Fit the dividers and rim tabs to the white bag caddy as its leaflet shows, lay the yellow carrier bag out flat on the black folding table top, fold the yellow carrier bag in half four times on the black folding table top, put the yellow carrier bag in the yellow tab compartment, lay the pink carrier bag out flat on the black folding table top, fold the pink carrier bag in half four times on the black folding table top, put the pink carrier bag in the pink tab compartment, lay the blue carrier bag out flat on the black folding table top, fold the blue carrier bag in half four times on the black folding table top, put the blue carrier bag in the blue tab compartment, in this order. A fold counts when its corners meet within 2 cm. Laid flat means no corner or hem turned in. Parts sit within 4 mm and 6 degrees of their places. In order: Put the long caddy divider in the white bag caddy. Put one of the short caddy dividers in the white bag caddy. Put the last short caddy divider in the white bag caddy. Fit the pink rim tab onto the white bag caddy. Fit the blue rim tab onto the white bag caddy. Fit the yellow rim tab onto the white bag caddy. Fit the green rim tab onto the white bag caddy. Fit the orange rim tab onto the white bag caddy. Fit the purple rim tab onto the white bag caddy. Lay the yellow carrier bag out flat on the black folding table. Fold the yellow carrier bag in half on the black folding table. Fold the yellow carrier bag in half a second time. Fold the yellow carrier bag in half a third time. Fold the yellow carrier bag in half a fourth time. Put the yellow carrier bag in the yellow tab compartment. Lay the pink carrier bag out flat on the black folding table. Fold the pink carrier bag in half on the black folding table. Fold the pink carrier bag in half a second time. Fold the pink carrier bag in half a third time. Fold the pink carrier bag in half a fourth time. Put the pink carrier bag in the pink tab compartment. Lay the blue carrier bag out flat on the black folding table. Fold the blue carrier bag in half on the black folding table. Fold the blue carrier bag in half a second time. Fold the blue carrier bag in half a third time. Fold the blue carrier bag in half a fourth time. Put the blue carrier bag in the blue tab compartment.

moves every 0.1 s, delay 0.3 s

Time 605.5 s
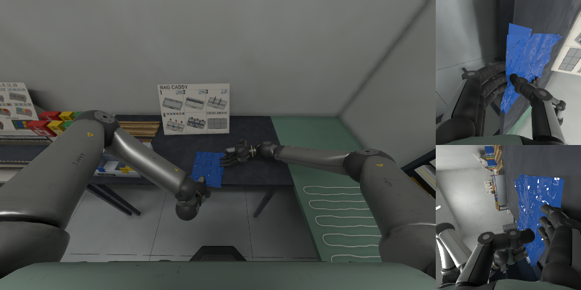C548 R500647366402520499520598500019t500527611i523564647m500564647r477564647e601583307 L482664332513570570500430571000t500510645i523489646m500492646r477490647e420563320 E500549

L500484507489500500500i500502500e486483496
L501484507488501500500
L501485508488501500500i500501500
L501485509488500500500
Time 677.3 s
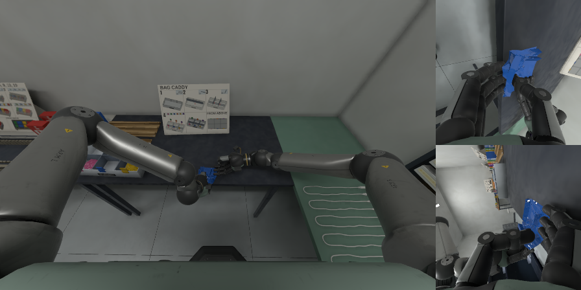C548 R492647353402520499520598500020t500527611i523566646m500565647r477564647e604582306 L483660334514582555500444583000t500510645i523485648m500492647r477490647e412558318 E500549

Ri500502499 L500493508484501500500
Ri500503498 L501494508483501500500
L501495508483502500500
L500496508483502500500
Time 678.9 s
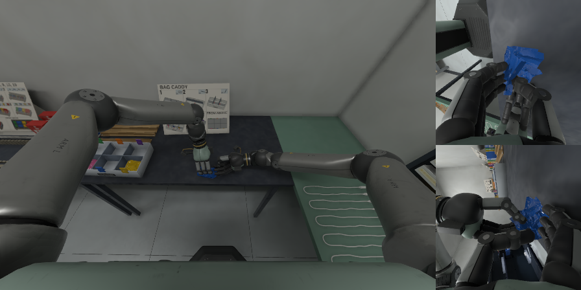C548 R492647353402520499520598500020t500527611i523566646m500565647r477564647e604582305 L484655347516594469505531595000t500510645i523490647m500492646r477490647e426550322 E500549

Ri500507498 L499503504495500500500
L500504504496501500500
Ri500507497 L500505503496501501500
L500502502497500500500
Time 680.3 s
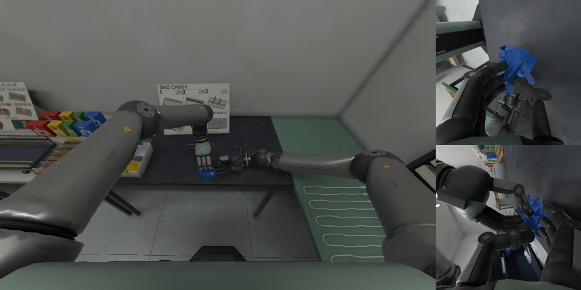C548 R492647353402520499520598500020t500527611i523565646m500565647r477564647e604582305 L485658352516586452507547588000t500510645i523490647m500492646r477490647e448558322 E500549

Ri500505498
Ri500506497 L498499497501500500500
Ri500506496 L498497494504500500500
L498493493507499500500
L498492492508499500500
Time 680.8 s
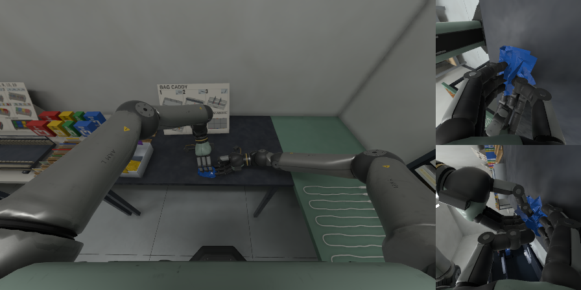C548 R492647353402520499520598500019t500527611i523565648m500564647r477564647e604582305 L485658352516586452507547588000t500510645i523490647m500492646r477490647e447558322 E500549

Ri500507498 L498492492508500500500e470497499
Ri500507499e497500501 L499493491510500500500e468497497
Ri500503501 L499494491512499500500
Ri500501502 L498495490513499499500
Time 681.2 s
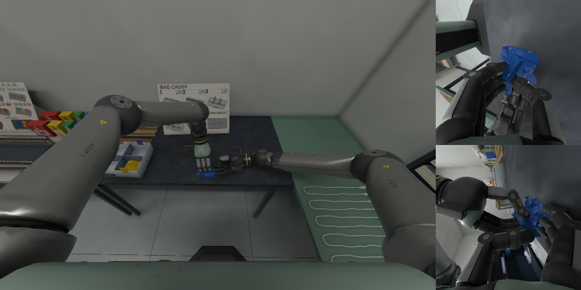C548 R492647353402520499520598500019t500527611i523565646m500564647r477564647e604582305 L484657350516590459506541591000t500510645i523490647m500492646r477490647e435554322 E500549

L498497488513499499500
L499496489514499499500
Ri500503499 L499498489515499500500
Ri500504498 L499499489516499500500
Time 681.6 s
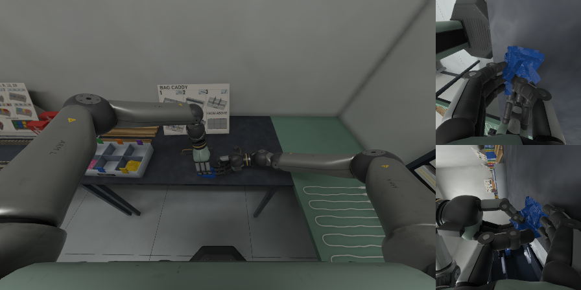C548 R492647353402520499520598500020t500527611i523565647m500564647r477564647e604582305 L484655346516596476505523597000t500510645i523490647m500492646r477490647e420552320 E500549

Ri500505497 L498501489517499500500
Ri500505496 L498502488518499500500
Ri500505496 L499503488518499499500
Ri500506497 L499503489518499500500
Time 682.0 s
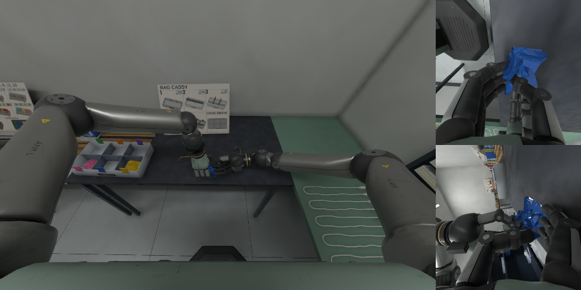C548 R492647353402520499520598500019t500527611i523565648m500564647r477564647e604582305 L484654342516599499503500600000t500510645i523490647m500492646r477490647e410551317 E500549

Ri500507499 L499505490517499500500e501506500
Ri500504501 L499506489517499500500
Ri500500502 L499507490517498500500
Ri500499502 L499508491517499500500
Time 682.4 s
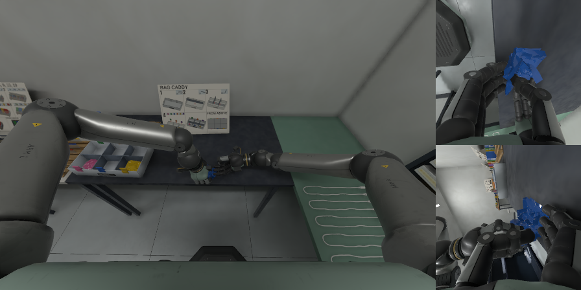C548 R492647353402520499520598500019t500527611i523565645m500564647r477564647e604582306 L483656338515595526502474596000t500510645i523490647m500492646r477490647e406553316 E500549

Ri500501501 L499508492515499500500
L499508492513499500500
Ri500504499 L499508493512499500500
Ri500505498 L499508494511499500500e512513501
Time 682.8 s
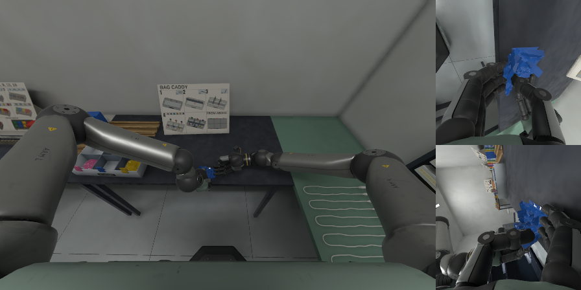C548 R492647353402520499520598500019t500527611i523564647m500564647r477564647e604582306 L483658335514586549500450587000t500510645i523490647m500492646r477490647e408558316 E500549

Ri500507496 L500507495509499500500
Ri500505496 L500504497505500501500
Ri500505496
Ri500506497 Li500496502
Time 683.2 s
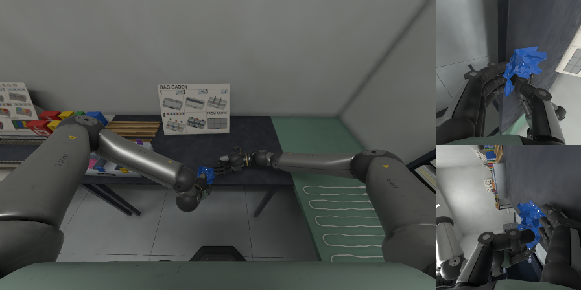C548 R492647353402520499520598500019t500527611i523564648m500564647r477564647e604582306 L483661333514577563499437578000t500510645i523492646m500492646r477490647e412565317 E500549

Ri500507498
Ri500504500
Ri500500502
Ri500497503
Ri500497503
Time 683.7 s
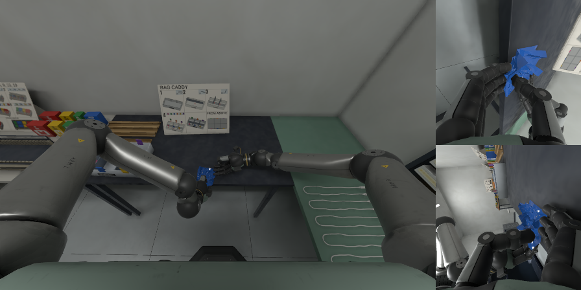C548 R492647353402520499520598500020t500527611i523565645m500564647r477564647e604582306 L483663332513573568500432573000t500510645i523496644m500492646r477490647e414568317 E500549

Ri500499502 Li500497501
Ri500501500
Ri500502499 L499500500
R500498499i500502498
R500495499
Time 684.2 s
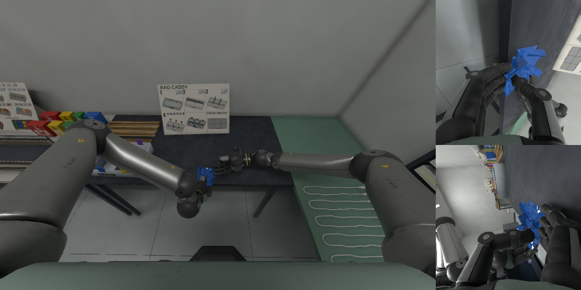C548 R492647353402520499520598500019t500527611i523563648m500564647r477564647e604582306 L483663332513573568500432573000t500510645i523496644m500492646r477490647e414568317 E500549

R499494500
R498495500
R496496500
R493498500
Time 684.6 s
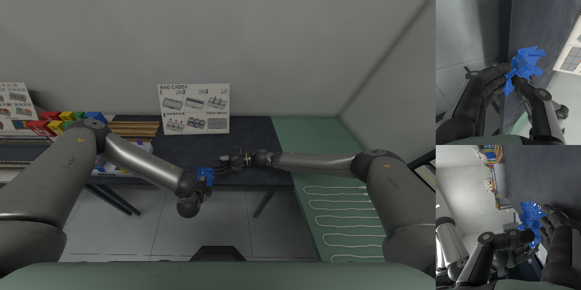C548 R492646353402520499520598500021t500527611i523565647m500565647r477565647e604581306 L483663332513573568500432573000t500510645i523496643m500492646r477490647e414568317 E500549

R491499501
R489500501
R488499502
R489499502
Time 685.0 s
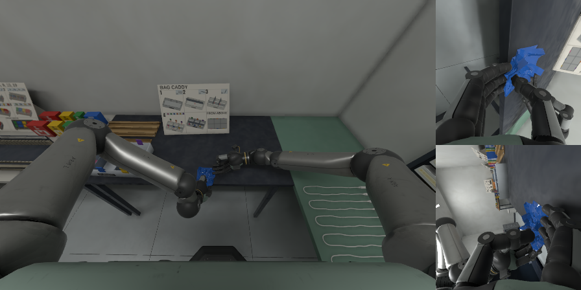C548 R490645353402520499520598500021t500527611i523565647m500566647r477565647e604581306 L483663332513573567500432573000t500510645i523496643m500492646r477490647e414568317 E500549

R491499504
R491499504
R491499505
R491500506
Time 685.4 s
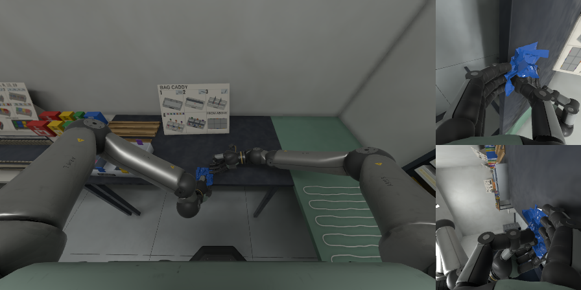C548 R486645354402520499520598500021t500527611i523565647m500566647r477566647e600582308 L483663332513573567500432573000t500510645i523496643m500492646r477490647e414568317 E500549

R492500506
R493500505
R495500504
R496500502
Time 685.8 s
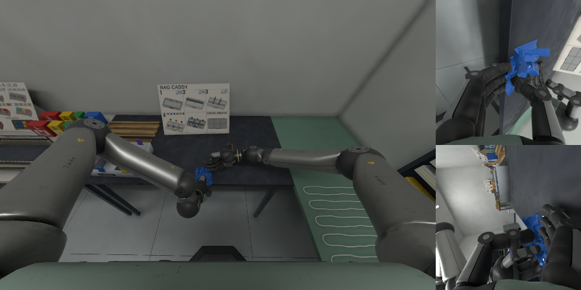C548 R482645357402520499520598500021t500527611i523565647m500566647r477566647e597583309 L483663332513573567500432573000t500510645i523496643m500492646r477490647e414568317 E500549

R498501502
R498502501
R498502500
R499503500
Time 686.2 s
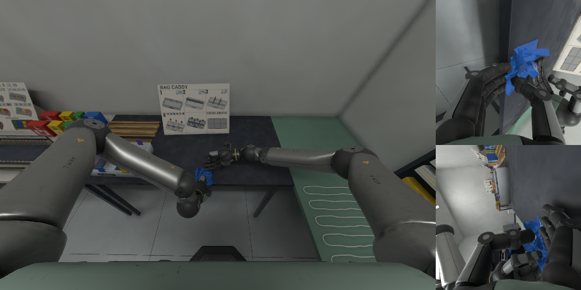C548 R480646359402520499520598500021t500527611i523565647m500566647r477566647e594584310 L483663332513573567500432573000t500510645i523496643m500492646r477490647e414568317 E500549

R499503500
hold
Ri500502500
Ri500503500m500503500
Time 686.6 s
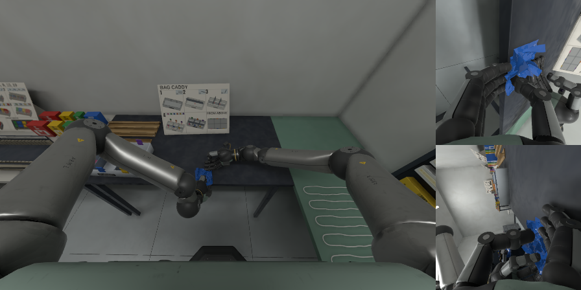C548 R479647360402520499520598500020t500527611i523565647m500565647r477564647e593585311 L483663332513573567500432573000t500510645i523496643m500492646r477490647e414568317 E500549

Ri500504499
R500499501i500505498m500505499
R501496504i500506498
R501492505i500506498m500505498
R502487503i500498501m500498500
R502482500i500496501 Li500497502
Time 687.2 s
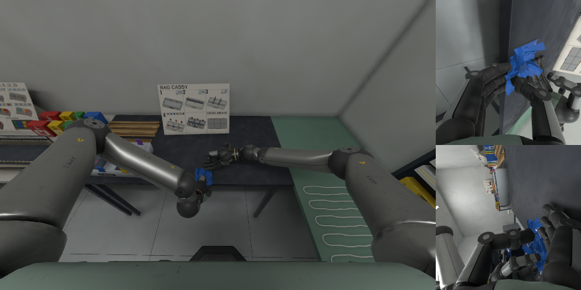C548 R479647360402521499521598500021t500527611i523566647m500566647r477565647e592585311 L483663332513573567500432573000t500510645i523496643m500492646r477490647e414567317 E500549

R502479499m500497501
R502486499
hold
hold
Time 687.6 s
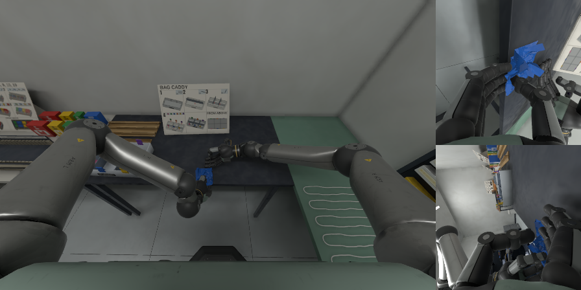C548 R480641361402520499520598500022t500527611i523567646m500566646r477565647e594582311 L483663332513573567500432573000t500510645i523497643m500492646r477490647e414568317 E500549

L500499499
hold
hold
hold
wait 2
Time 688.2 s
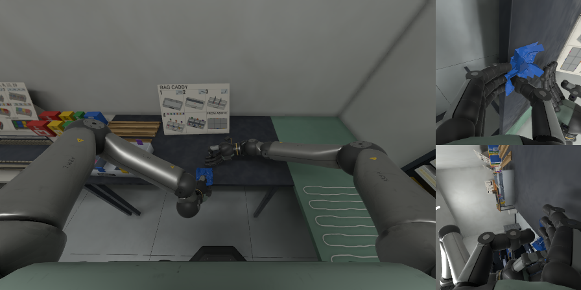C548 R481639361402520499520598500021t500527611i523566647m500566647r477565647e596580311 L483663332513573567500432573000t500510645i523496644m500492646r477490647e414568317 E500549

R500496499
R500493498
R499490494
R497488490
R494489484
R492492480
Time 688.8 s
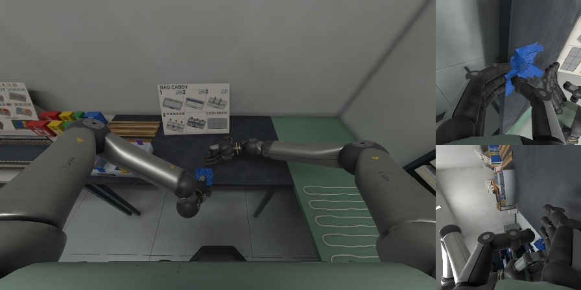C548 R481637361402520499520598500021t500527611i523566647m500566647r477565647e597579311 L483663332513573567500432573000t500510645i523496644m500492646r477490647e414568317 E500549

R492498479
R493501480
R494504482
R495505486
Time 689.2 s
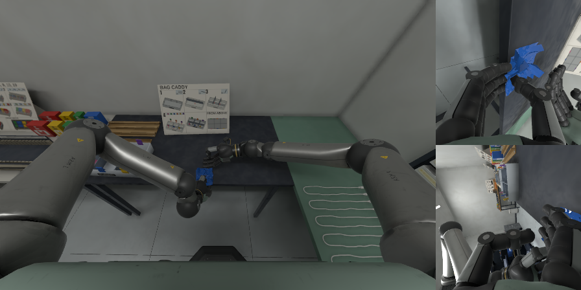C548 R478633354402520499520598500021t500527611i523566647m500566647r477565647e600577310 L483663332513573567500432573000t500510645i523496644m500492646r477490647e414568317 E500549

R496506492
R497507497
R498508500
R499508501
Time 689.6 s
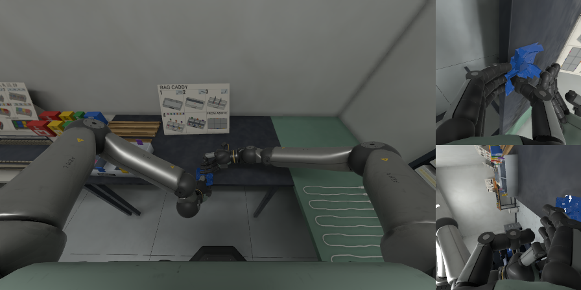C548 R476635348402520499520598500021t500527611i523566647m500566647r477565647e601578309 L483663332513573567500432573000t500510645i523497644m500492646r477490647e414567317 E500549

R499507502
R499507503
R499507504
R499507503
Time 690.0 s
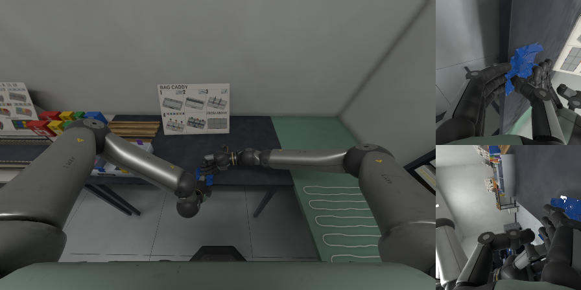C548 R475639348402520499520598500021t500527611i523566647m500566647r477565647e599580309 L483663332513573567500432573000t500510645i523496644m500492646r477490647e414568317 E500549

R499507503
R499506503
R499505503
R500505501
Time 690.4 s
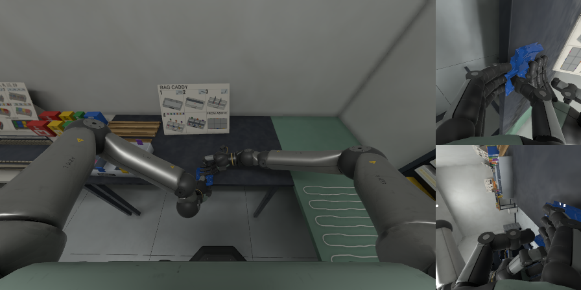C548 R475642350402520499520598500021t500527611i523566647m500566647r477565647e597582309 L483663332513573567500432573000t500510645i523496644m500492646r477490647e414568317 E500549

R500505501
R500505501
R499504500
R500504500
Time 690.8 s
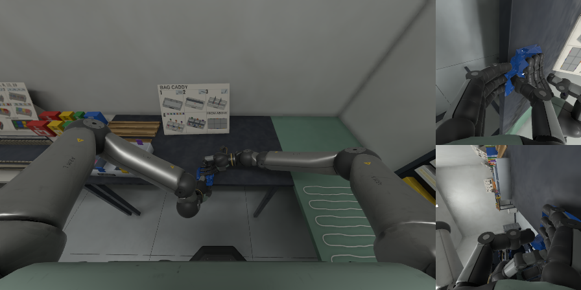C548 R475645351402520499520598500021t500527611i523566647m500566647r477565647e595584310 L483663332513573567500432573000t500510645i523496644m500492646r477490647e414568317 E500549

hold
hold
hold
Ri500501500 Lt500502500i500493503m500498500
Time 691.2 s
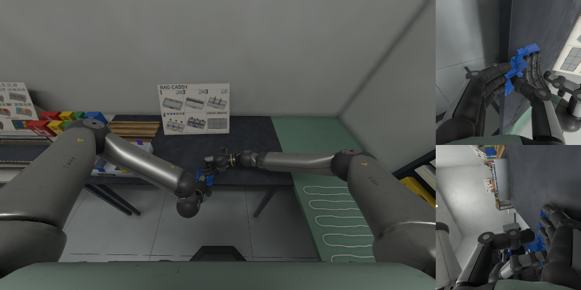C548 R475647352402520499520598500020t500527611i523565647m500565647r477564647e594585310 L483663332513573567500432573000t500510645i523497644m500492646r477490647e414568317 E500549

L500499498t500506500i500488504m500493500r500496500
L500499498501500500500t500510500i500482504m500488500r500493500
Lt500512500i500477504m500488501r500490500
L500500497t500512500i500473503m500489500r500488500
L501499498501500500500t500512500i500485500m500489500r500488500
Lt500512500i500492499m500489500r500488500
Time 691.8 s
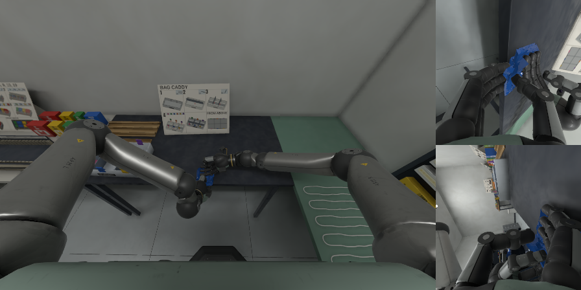C548 R475647352402520499520598500020t500527611i523565647m500564647r477564647e594585310 L483663332513572568500432573013t500516645i523489645m500485646r477486647e413568317 E500549

L500498499t500512500i500494499m500488500r500488500
L500498499501500500500t500512500i500492500m500488500r500488500
L500498499t500510500i500492500m500490500r500490500
hold
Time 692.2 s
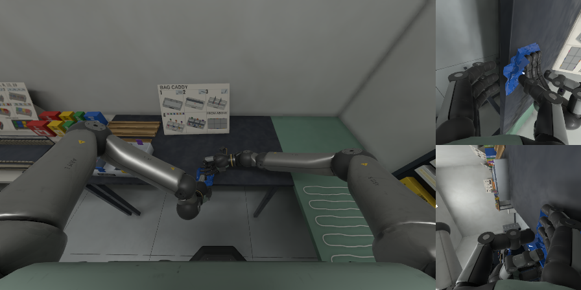C548 R475647352402520499520598500020t500527611i523565647m500564647r477564647e594585310 L483663331513572568500431573036t500527645i523470647m500474647r477474647e414569316 E500549

L499498499501500500500
Li500499500
L500498499
L500498499
